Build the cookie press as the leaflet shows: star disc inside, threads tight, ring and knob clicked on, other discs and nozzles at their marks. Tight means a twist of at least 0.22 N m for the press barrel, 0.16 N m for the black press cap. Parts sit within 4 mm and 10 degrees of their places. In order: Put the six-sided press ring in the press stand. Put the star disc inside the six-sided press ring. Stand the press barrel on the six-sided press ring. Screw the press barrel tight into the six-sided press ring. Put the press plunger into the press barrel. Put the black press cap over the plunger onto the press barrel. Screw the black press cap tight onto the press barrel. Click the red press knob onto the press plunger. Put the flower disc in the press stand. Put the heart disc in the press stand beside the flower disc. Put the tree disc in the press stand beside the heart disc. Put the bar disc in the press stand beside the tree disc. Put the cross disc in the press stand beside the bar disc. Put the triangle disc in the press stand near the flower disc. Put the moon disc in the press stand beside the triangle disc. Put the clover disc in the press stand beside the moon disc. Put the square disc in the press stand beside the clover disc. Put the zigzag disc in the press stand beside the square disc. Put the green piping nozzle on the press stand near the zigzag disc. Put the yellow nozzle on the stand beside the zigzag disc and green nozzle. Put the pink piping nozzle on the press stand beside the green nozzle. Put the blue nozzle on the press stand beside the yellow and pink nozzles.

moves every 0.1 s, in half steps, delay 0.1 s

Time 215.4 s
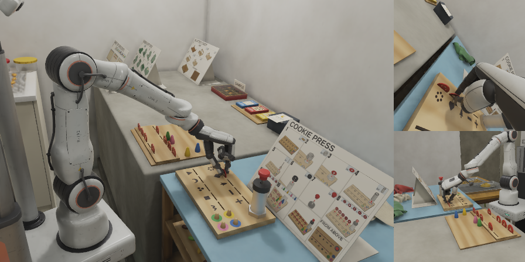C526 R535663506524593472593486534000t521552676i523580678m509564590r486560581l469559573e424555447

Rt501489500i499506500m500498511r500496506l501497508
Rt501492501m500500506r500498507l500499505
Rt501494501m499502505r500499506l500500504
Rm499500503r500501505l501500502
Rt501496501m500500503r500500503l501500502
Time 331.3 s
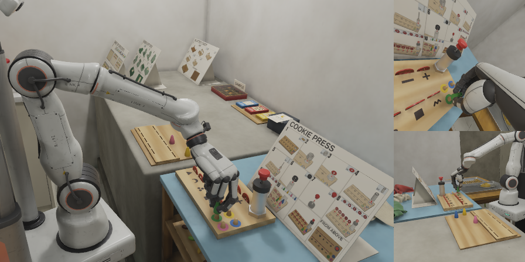C526 R525655445497599484582493444008t521553676i534582678m509583678r486561580l469559572e405556438

R500500500
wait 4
R500500500
hold
R501500502
hold
R500500500
hold
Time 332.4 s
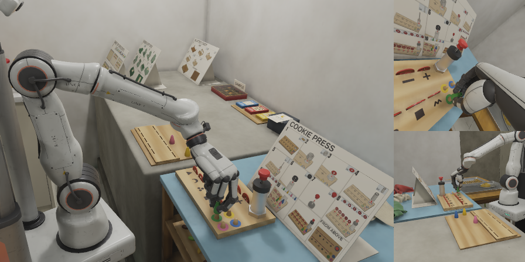C526 R525655445497599484582493444008t521553676i534582678m509583678r486561580l469559572e405556438

R498506501498500501500
R499512503
R501518502497500499500
R500522500
R500520500500500500500
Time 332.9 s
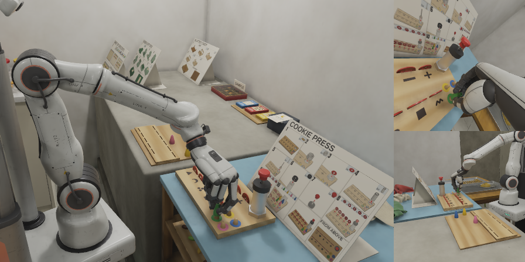C526 R525659446497598482582492444008t521553676i534582678m509583678r486561580l469559572e407556439

R500514500
R500508500
hold
hold
hold
R499500498t501511497i499494498m499494497
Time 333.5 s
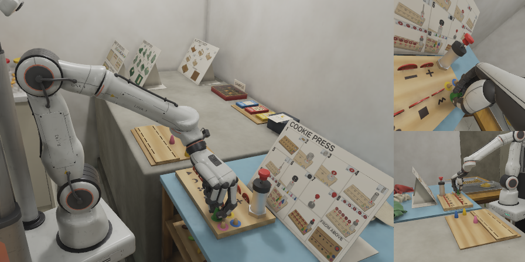C526 R525661446497598482582492444008t521553676i534582678m509583678r486561580l469559572e408556439

Rt501500500i500499500m500499500
R500502500t500499500i500501500m500501500
Rt500499500i500502500m501502500
R500500500t500499500i500502500m500503500
Rt500498500i500503500m500503500
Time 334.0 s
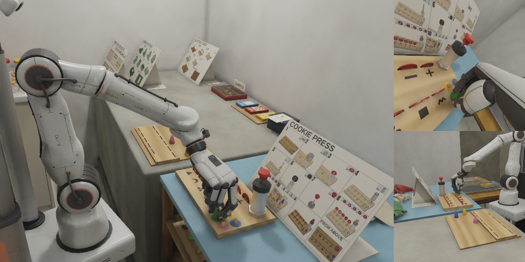C526 R525661446497598482582492444013t521550676i534584678m509585678r486561580l469559572e408556439

Rt500492500i499508500m500507500r500500504l501498504
R500496500i500506500m500505500r500498505l500498504
R500490500t500495500m500503500r500497510l501496505
R500480500l501498506
R498470505r500500505l501499505
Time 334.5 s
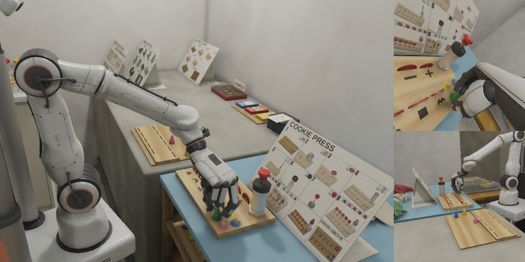C526 R525659445497598482582492444027t521543676i534591678m509591678r486558589l470555579e407556439

R496460515500498500500r500500503l500501504
R490452542503494501500r500500503l500500503
R483452569503492501500
R479466589503490501500r500499502l501500502
R475484599505488502500
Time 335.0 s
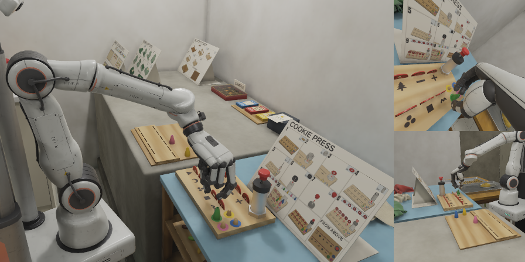C526 R522648460499599483585492449027t521542676i534591678m509591678r486558593l470555584e405557434

R474498602508486503500
R474500602508486503500
R475500604508486503500
R475502604508486503500
R475502604510486502500
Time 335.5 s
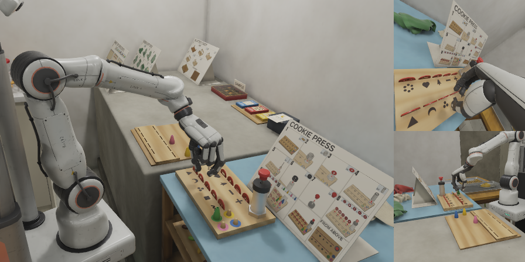C526 R514647488501599488591494460027t521542676i534591678m509591678r486557594l470555585e411556434

R475500604508486503500
R475500606508484503500
R475502604508484503500
R474502602510486502500
R475500606510486502500
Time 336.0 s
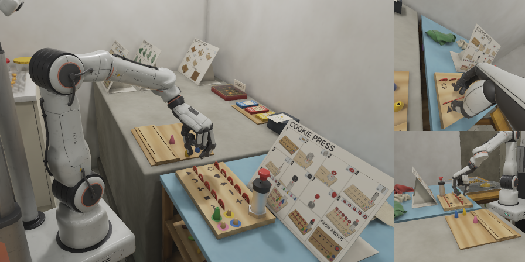C526 R507647517501600493596497472027t521542676i534591678m509591678r486557594l470555585e420555442

R475504604510486502500
R477510600508486503500
R478528591508488503500
R481542579507490501500
R488544551
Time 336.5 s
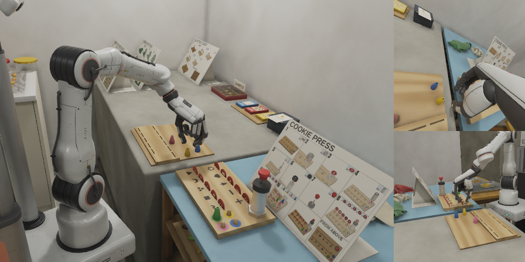C526 R501653543500600497598499483027t521542676i534591678m509591678r486557594l470555585e426556455

R495536527505496502500
R500520509
R500506500
hold
hold
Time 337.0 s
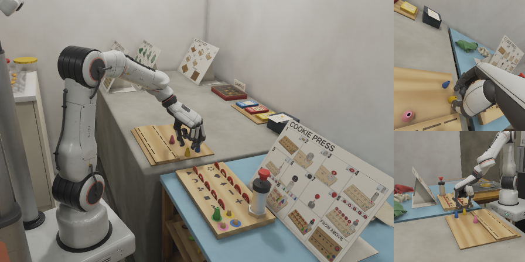C526 R500658547499600499599501484027t521542676i534591678m509591678r486557594l470555585e427556458

hold
hold
hold
R500498496
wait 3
R501518497t500504500i500494500m500495500
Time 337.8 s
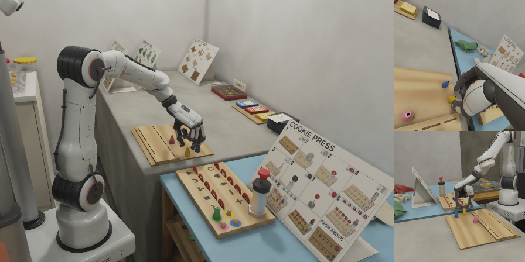C526 R500658546499600500599501484027t521542676i534591678m509591678r486557594l470555585e427556458

R500538496499500498500
R500542496t500504500i500494500m500495500
R499532498t500504500i500494500m500495500
R499518498t500504500i500494500m500495500
R499508498t500501500i499496500m500495500
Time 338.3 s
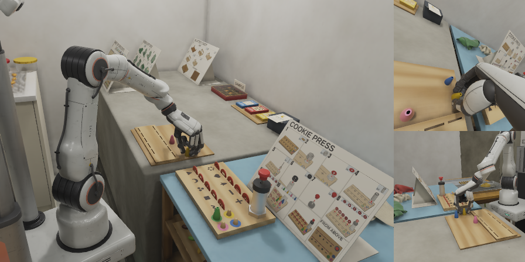C526 R500667546500600499599500484014t521547677i534582679m509583678r486557594l470555585e429557461

Rt500504499i499496499m500498499
Rt501514496i498493497m499495497r500501497l500500497
Rt503523492i498489495m499491495r500500496l501500496
Rt503525491i497488495m499490495r500500496
Rt503525491i497487495r500500496l501501496
Rt503524492m500489496r500500496
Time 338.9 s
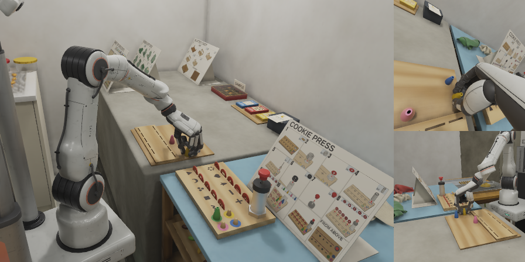C526 R500667546500600499599500484011t521549676i534581678m508582677r486557590l470556581e429557461

R501500497r500500496l501501497
R501498497r500501496l500501497
R501488497
R501476497m499489495r499501496l500501497
R499466498t502517495i498490497m499492496r499501496l500501497
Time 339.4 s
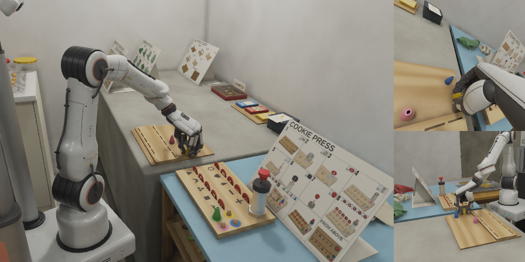C526 R500665546500600499599500484011t521549676i534581678m509582678r486558584l470557576e428557460

R499464498l500501497
R499476498i498490497m500493496r500502498l500501498
Rl500501499
Rr500502499
Rt502517495r499502499
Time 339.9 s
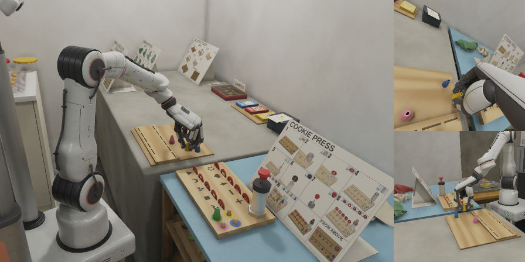C526 R500660546500600499599500484011t521549676i534581679m509582678r486560580l469559572e427556458

hold
hold
R504482489
R508464479500502500500
R515450456
R524446432500504500500
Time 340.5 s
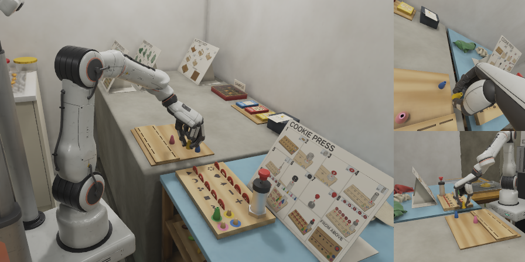C526 R502654541500600499599500484011t521549676i534581679m509582678r485561579l469560572e425556454

R531452413500504500500t503518494
R532468406500504500500t503520493i498488496m499491496
R534482401497506499500t503523492i497487495m499490495
R535492398497506499500t503524492m499489495
R536498400497506499500t503523492m500489495
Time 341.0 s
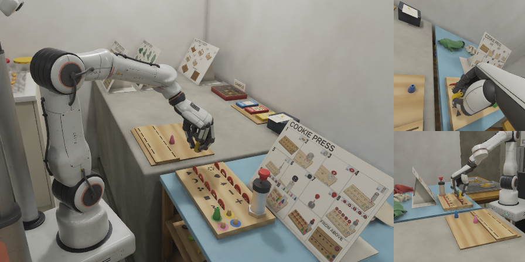C526 R511646516500600500598500479010t521550676i534581678m508582677r485561579l469560572e417555438

R537500398497506497500
R536500396497506497500
R536500396497506497500
R535500398497508499500
R537500398497508499500
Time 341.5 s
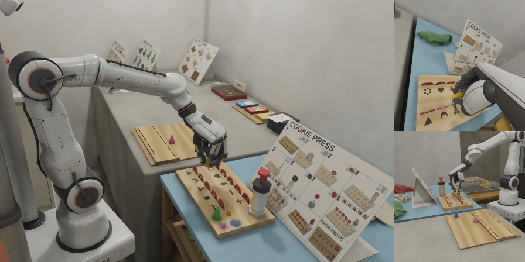C526 R521646488500600499597500474011t521550676i534581678m509582678r485561579l469560572e406557433

R536500400497506497500
R535500398497506497500
R537504398497506497500
R535510403498506496500
R532526411497506497500
